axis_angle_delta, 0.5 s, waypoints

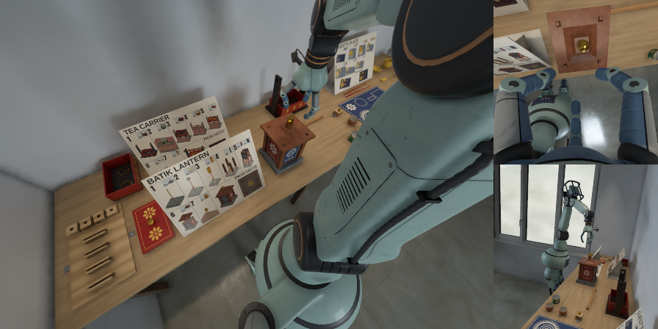R 334 -229 1179, 9 -6 -99, -62 -78 -1, 70, tips 0 -43 146, 37 21 147, -37 22 147. Base. Head -32 57. Camera 28 173 1550, 46 -29 -84, -53 -85 0

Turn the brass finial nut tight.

position: -2.5 1.7 0.1; rotation: -0.60 -0.80 0.02 2.3; gripper: 7.0; thumb: 0.0 0.0 0.0; index: 0.0 0.0 0.0; middle: 0.0 0.0 0.0
base: 0.0 0.0 0.0
head: 0.1 -0.1
